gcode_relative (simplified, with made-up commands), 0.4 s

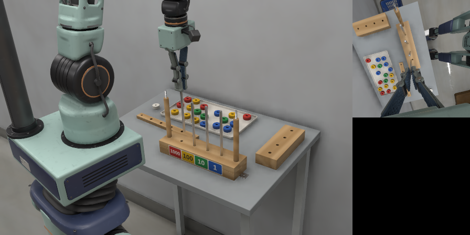R 372 71 244, 0 0 -100, -99 -17 0, 7. Base. Camera -379 -819 781, 55 68 -49, 75 -66 -7

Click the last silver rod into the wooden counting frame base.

G91 G1 X-4.2 Y3.2 Z-12.5 A0.0 B0.0 C0.0 S0.0
